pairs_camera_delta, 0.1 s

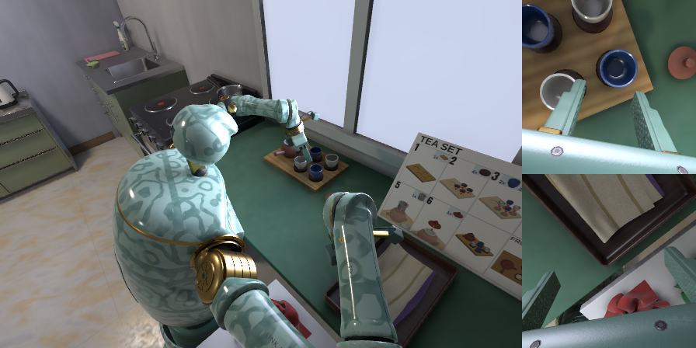R 202 225 602, 21 74 64, 19 62 -77, 110. L 179 -74 1016, 45 68 59, 8 62 -78, 49. Base. Camera 1519, -12 -76 -64

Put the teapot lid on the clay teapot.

R: position x=+0 y=+0 z=+0 rotation rx=+0.1 ry=+0.0 rz=+0.0 | L: position x=+19 y=+28 z=-27 rotation rx=+0.2 ry=+1.2 rz=+1.1 grip=-5 | base forward=+0 left=+0 turn_left=+0.0
